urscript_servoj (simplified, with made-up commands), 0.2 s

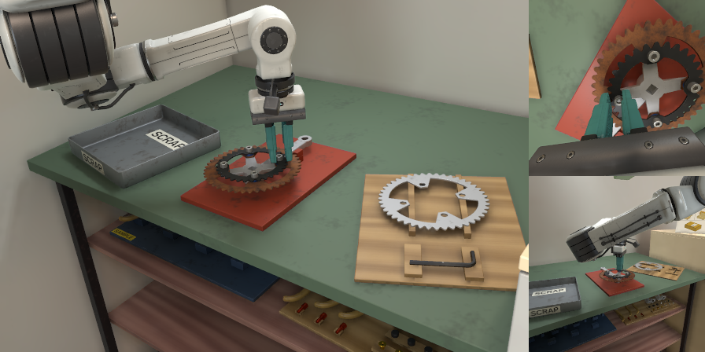R joints -75 64 87 109 -65 -101 -90, 714 120 74, 0 0 -100, -86 52 1, 18. Torso joints 524. Base. Camera 131 -680 575, 49 72 -48, 80 -60 -9
servoj([-1.3161, 1.1089, 1.5237, 1.9071, -1.1428, -1.7638, -1.5677])
rq_move(206)
set_torso([0.524])
set_base([0.000, 0.000, 0.0000])

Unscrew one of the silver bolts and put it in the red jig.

servoj([-1.3043, 1.1497, 1.5666, 1.9331, -1.1751, -1.7201, -1.6251])
rq_move(208)
set_torso([0.523])
set_base([0.000, 0.000, 0.0007])
